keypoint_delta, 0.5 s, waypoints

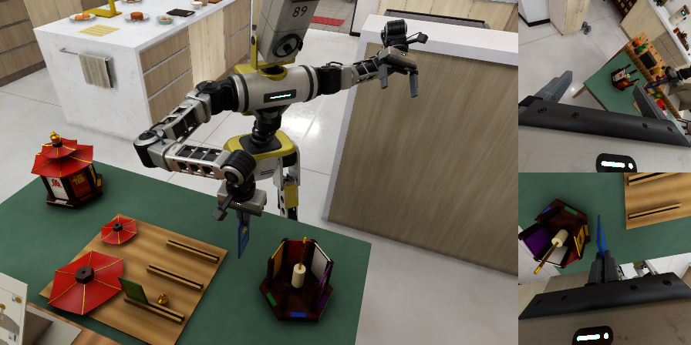R -18 673 623, 6 99 16, -94 0 34, 3. L 446 457 984, -2 59 -81, -92 -32 -21, 110. Base. Camera 953, 2 63 77, 100 -3 0

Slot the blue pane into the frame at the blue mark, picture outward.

R567478456508501480529500494 L500500500 B500500500
